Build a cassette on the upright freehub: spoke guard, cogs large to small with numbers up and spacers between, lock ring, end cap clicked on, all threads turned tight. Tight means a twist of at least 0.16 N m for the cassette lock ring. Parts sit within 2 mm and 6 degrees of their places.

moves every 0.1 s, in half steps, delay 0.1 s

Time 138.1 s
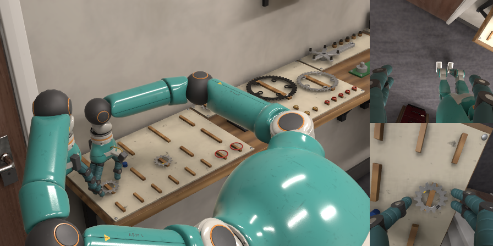C533 R432764585500600498447498415067t500457646i512541647m488541647e500708618 L429703493500600501549499587126t500575645i512426647m488426647e440669423

hold
hold
Rt500504500i500496500m500496500
Rt500505500i500495500m500495500
hold
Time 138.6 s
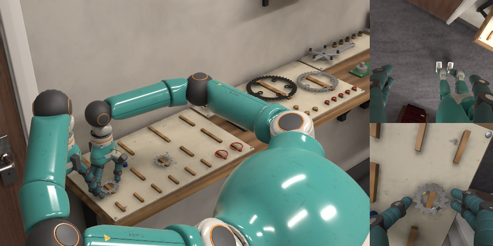C533 R432765585500600499447499415066t500457646i512540647m488540647e500708618 L430703493500600501549499587126t500575645i512426647m488426647e440669423

Rt500505500i500495500m500495500
Rt500505500i500495500m500495500
Rt500505500i500495500m500495500
Rt500505500i500495500m500495500
Rt500501500i500494500m500495500
Rt500504499i500498499m500498499
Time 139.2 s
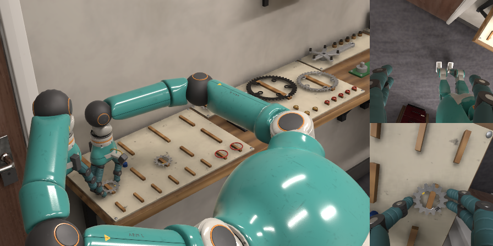C533 R432765586500600499447499415056t500460646i512533647m488533647e500708618 L430703493500600501549499587126t500575645i512426647m488426647e440669423

Rt500507499i500496499m500496499
Rt500510499i500496499m500496499
R500500500i500495499
R500498500m500495499
R500496500t500509499i500494499m500494499
R500494500
hold
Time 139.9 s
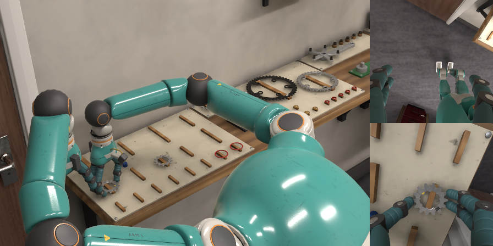C533 R432765585500600498447498415054t500462645i512533647m488533647e500708618 L429703493500600501549499587126t500575645i512426647m488426647e440669423

hold
hold
R507476506500502500500
R517456514500506500500
R543462535500512500500
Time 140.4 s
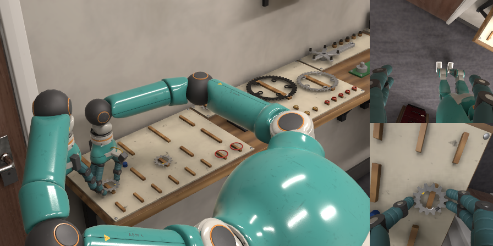C533 R433762586500600498446498416054t500462645i512533647m488532647e501707618 L429703493500600501549499587126t500575645i512426647m488426647e440669423

R567482555502518499500e569482554
R579492567500520500500e579484556
R579492567500522500500e586488553
R579494567499522498500e587488546
R581498566499522498500
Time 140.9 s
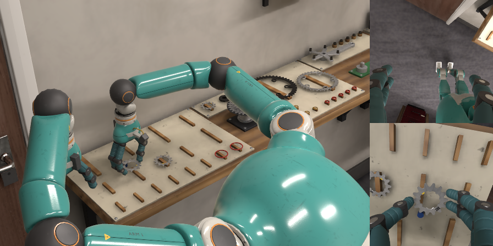C533 R450756600498600499433498426054t500462645i512533647m488532647e519702631 L430703494500600501549499587126t500575645i512426647m488426647e440669422

R579494567499522498500
R581496566501520497500
R581496566501520497500
R579494567499522498500
R579490567499522498500
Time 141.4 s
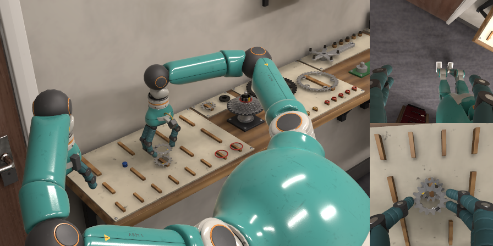C533 R472755618499600499420499440054t500462645i512533647m488532647e544700640 L430703493500600501549499587126t500575645i512426647m488426647e440669423

R578484565499520498500
R578476563500520500500
R577470562500520500500
R575462562501520497500
R572456561501520497500
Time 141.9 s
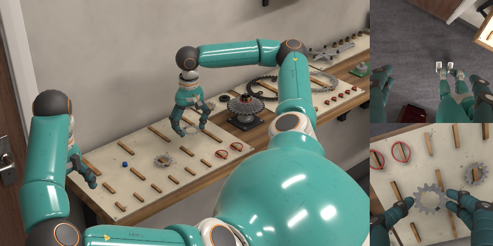C533 R494750635499600499409498458054t500462645i512533647m488532647e569694639 L430703493500600501549499587126t500575645i512426647m488426647e440669423

R571454560499520498500
R571454560500520500500
R574460561500520500500
R575470562501520497500
R578482565501520497500
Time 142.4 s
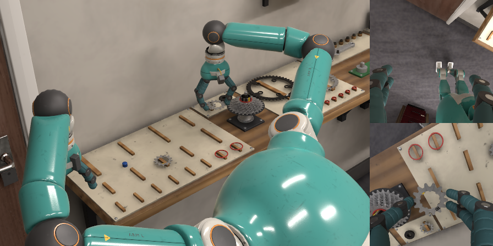C533 R514738652499600499403499476054t500462645i512533647m488532647e586689632 L430703493500600501549499587126t500575645i512426647m488426647e440669423

R578492565500520500500e539496480
R575502562500520500500
R567514555501518497500
R543528535501512497500
R516534515
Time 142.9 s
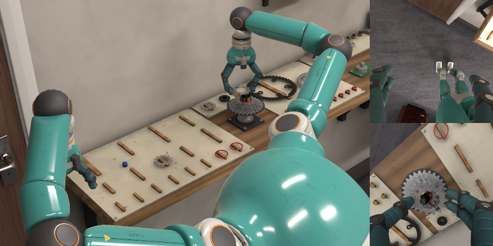C533 R535737669500600498400500494054t500462645i512533647m488532647e595687627 L430703493500600501549499587126t500575645i512426647m488426647e440669423

R502524504
hold
hold
hold
R500506500500502500500
R500512500502502499500
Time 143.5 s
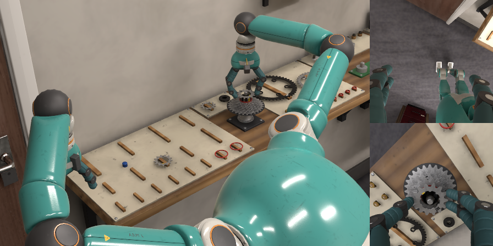C533 R537742671500600499400500496054t500462645i512533647m488532647e596687627 L430703493500600501549499587126t500575645i512426647m488426647e440669423

R500516500
R500514500t500506499i500495499m500495499
R500508500t500502500i500498500m500498500
Rt500499500i500501500m500501500
Rt500498500i500502500m500502500
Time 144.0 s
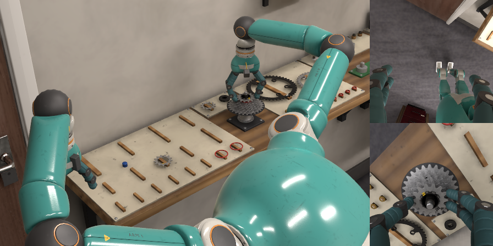C533 R537745671501600500400501497055t500461645i512533647m488533647e596687626 L430703493500600501549499587126t500575645i512426647m488426647e440669423

R500500500t500497500i500504500m500504500
Rt500496500i500504500m500504500
Rt500498500i500506500m500506500
Rt500501500i500504500m500504500
hold
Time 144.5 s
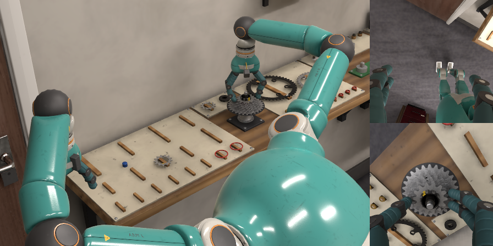C533 R537745671501600500400501497063t500457645i512537647m488537647e596687626 L430703493500600501549499587126t500575645i512426647m488426647e440669423

Rt500501500
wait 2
R499474498
R497450493t500504500i500496500m500496500
R486450465t500505500i500495500m500495500
R472466434t500505500m500495500
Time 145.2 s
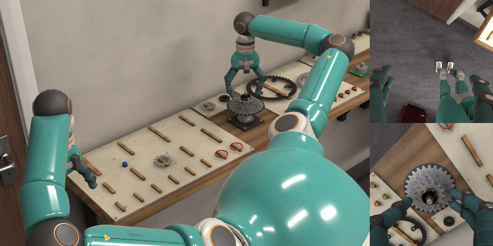C533 R536740670500600500400500497063t500459646i512539647m488539647e596686626 L430703493500600501549499587126t500575645i512426647m488426647e440669423

R462486412t500505500i500495500m500495500
R458504405t500505500i500495500m500496500
R458522405499500503500t500507499i500495499m500495499e501504502
R459534406t500502500i500498500m500498500e496506506
R461546410t500506499i500495499m500495499e487504510
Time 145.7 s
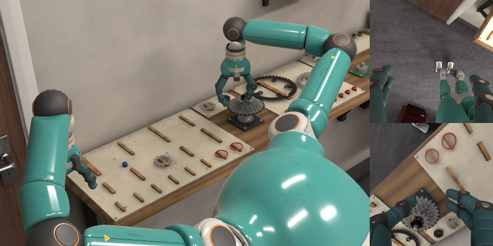C533 R526737647500600500400500497048t500467645i512532647m488532647e597686625 L430703493500600501549499587126t500575645i512426647m488426647e440669423

R463556414t500499500i500500501m500500501e478506514
R462558418i500501500m500501500
R466558425i500502500
R478554446m500501500
R489546472
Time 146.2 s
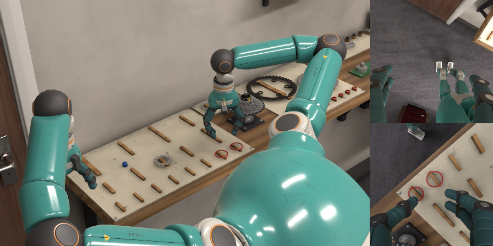C533 R516752624500600500400500497046t500468645i512531647m488531647e591688630 L430703493500600501549499587126t500575645i512426647m488426647e440669423

R496526491
hold
R500502500501498502500
R500500500
hold
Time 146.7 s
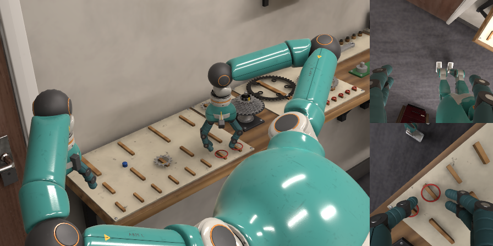C533 R515758621499600500400499496047t500468645i512531646m488531647e588689631 L430703493500600501549499587126t500575645i512426647m488426647e440669423

R500502500
R500518500
R499532498
R499532498
R500524500
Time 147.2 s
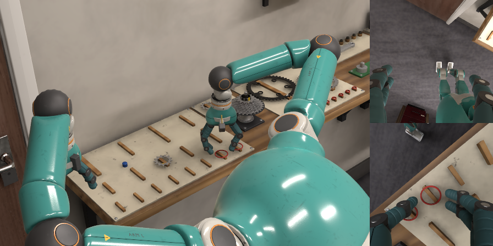C533 R515762621499600500400499496047t500468645i512531646m488531647e588689632 L430703493500600501549499587126t500575645i512426647m488426647e440669423

R501512502
R500504500
hold
Rt500503500i500496500m500496500
Rt500504500i500495500m500495500
Rm500495500
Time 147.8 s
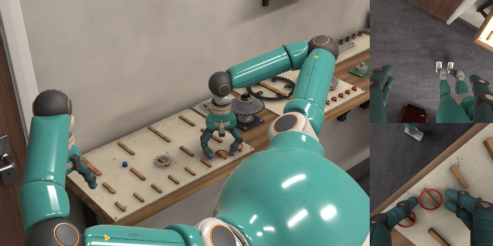C533 R515765621499600500400499496046t500468645i512531646m488531647e587689632 L430703493500600501549499587126t500575645i512426647m488426647e440669423

Rt500504500i500495500m500495500
Rt500504500i500496500m500495500
Rt500504500i500496500m500495500
Rt500499500i500495500m500495500
Rt500502500i500499500m500499500
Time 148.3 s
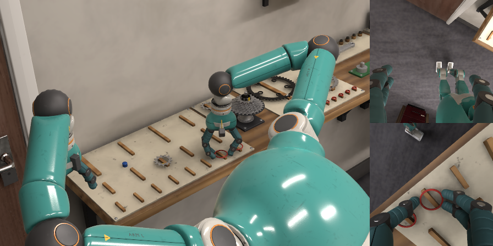C533 R515765620499600500400499496036t500472645i512525647m488524647e587689632 L430703493500600501549499587126t500575645i512426647m488426647e440669423

Rt500506499i500497499m500497499
Rt500508498i500497498m500497498
Rt500509498i500495498m500495498
R500498500i500495499
R500494500
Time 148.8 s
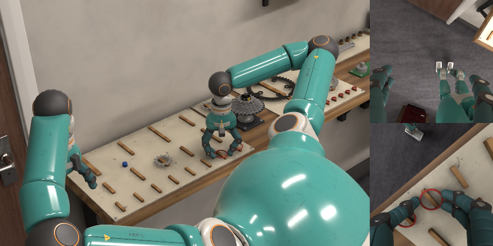C533 R515765620499600500400499496034t500473645i512524646m488523646e587689632 L430703493500600501549499587126t500575645i512426647m488426647e440669423

R500494500t500506499
Rt500504499i500495499m500496499
hold
Ri500496499
R501496502t500505499m500497500
R503472507
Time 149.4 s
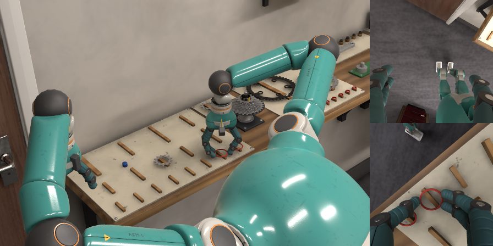C533 R515764620499600500400499496034t500473645i512524646m488523646e587689632 L430703493500600501549499587126t500575645i512426647m488426647e440669423

R508448516
R518436540
R530434565497500499500
R534434579
R536438583e526496484
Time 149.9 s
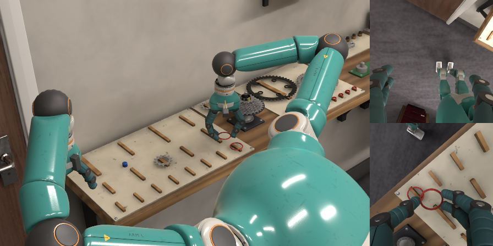C533 R518751629499600499400499496034t500473645i512524646m488523647e594686628 L430703493500600501549499587126t500575645i512426647m488426647e440669423

R538442584499500498500t500506499i500495499m500495499e517502490
R540450587t500507499e511502495
R541464594498500501500t500507498
R542480597i500494499
R544498596499500498500
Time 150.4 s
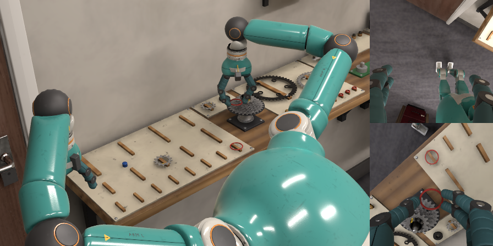C533 R529736653498600497400498496034t500473645i512524646m488523647e598686625 L430703493500600501549499587126t500575645i512426647m488426647e440669423

R538512588m500495498
R523528555
R507538521
R502526504t500506499i500495499m500496499
Rt500505499i500496499m500497500
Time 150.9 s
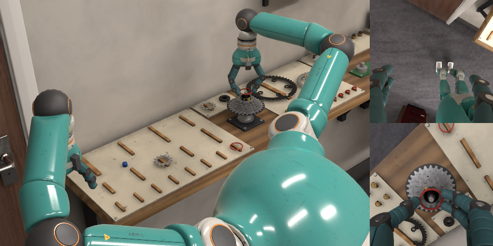C533 R537741671499600496400499496034t500473645i512524647m488523646e596686627 L430703493500600501549499587126t500575645i512426647m488426647e440669423

R500502500
hold
Rt500505499
R500502500
R500506500
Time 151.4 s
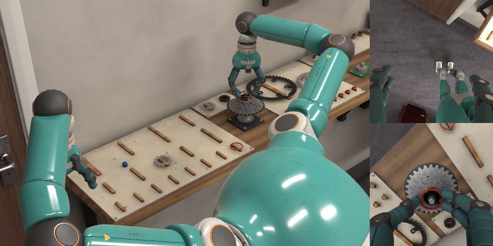C533 R537742671499600497400499496034t500473645i512524647m488523647e596686626 L430703493500600501549499587126t500575645i512426647m488426647e440669423

R500508500503500501500
R500508500t500504499i500497499m500497499
Rt500501500i500499500m500499500
Rt500499500i500501500m500501500
Rt500498500i500502500m500502500
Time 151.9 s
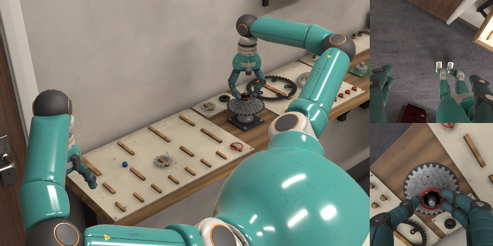C533 R538744671499600498400499496035t500472646i512525647m488523647e597686626 L430703493500600501549499587126t500575645i512426647m488426647e440669423

Rt500497500i500504500m500504500
Rt500496500i500504500m500504500
Rt500498500i500504500m500505500
hold
hold
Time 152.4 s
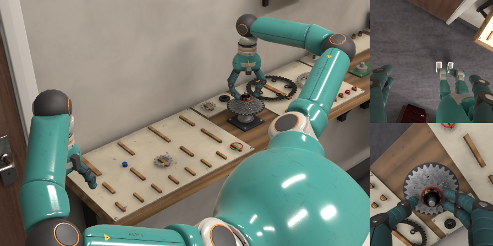C533 R538744671499600498400499496044t500468646i512529647m488529647e597686626 L430703493500600501549499587126t500575645i512426647m488426647e440669423

hold
R497476499t500497500i500504500m500504500
R492454493t500491500i500510500m500510500
R468458473500492500500
R443474453500484500500
R429488440500480500500
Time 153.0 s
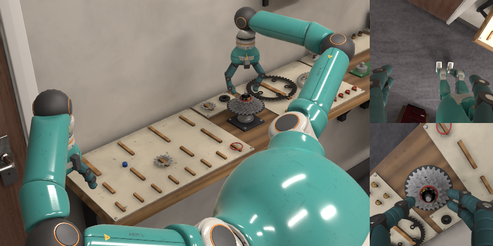C533 R534737668499600498400499494058t500462646i512537647m488537647e596686627 L430703493500600501549499587126t500575645i512426647m488426647e440669423

R424498436500478500500
R423508434500478500500
R424516436500478500500
R425522438498478501500
R425526438499480503500
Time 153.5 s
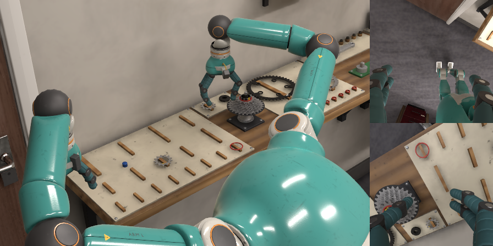C533 R514737651499600499404499474063t500460646i512540647m488540647e585688633 L430703493500600501549499587126t500575645i512426647m488426647e440669423

R425530438501480502500
R427530437500478500500e434514519
R427530437500478500500
R425530438501480502500
R427532437501480502500
